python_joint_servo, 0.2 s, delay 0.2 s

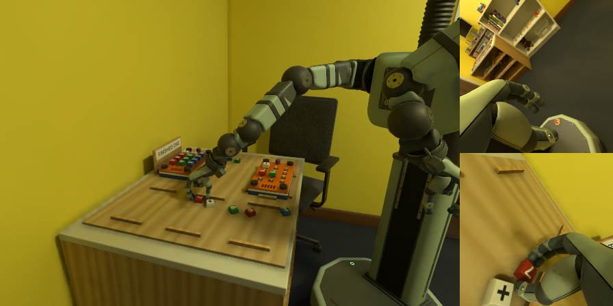R joints 94 -3 7 46 33 -16 27, 677 -261 24, 0 1 -100, 71 -70 -1, 33, tips 13 17 104, 20 62 105, 5 62 105, -8 33 55. L joints 128 15 34 111 68 -48 129, 358 239 151, 1 0 -100, 86 -51 1, 35, tips 12 -15 104, 20 -63 105, 6 -63 105, -9 -34 56. Torso joints 711. Base. Camera 948 436 433, -45 -83 -33, -88 48 0
right.servo_j([1.636, -0.047, 0.120, 0.798, 0.585, -0.285, 0.474])
right.gripper.move(0.033)
right.move_thumb(0.013, 0.017, 0.104)
right.move_index(0.020, 0.062, 0.105)
right.move_middle(0.005, 0.062, 0.105)
right.move_ring(-0.008, 0.033, 0.055)
left.servo_j([2.232, 0.261, 0.597, 1.934, 1.179, -0.843, 2.256])
left.gripper.move(0.035)
left.move_thumb(0.012, -0.015, 0.104)
left.move_index(0.020, -0.063, 0.105)
left.move_middle(0.006, -0.063, 0.105)
left.move_ring(-0.009, -0.034, 0.056)
torso.move(0.711)
base.move(0.000, 0.000, 0.000)

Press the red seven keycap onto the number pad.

right.gripper.move(0.023)
right.move_thumb(0.013, 0.021, 0.104)
right.move_index(0.020, 0.057, 0.105)
right.move_middle(0.005, 0.057, 0.105)
right.move_ring(-0.009, 0.034, 0.055)
left.move_index(0.020, -0.062, 0.105)
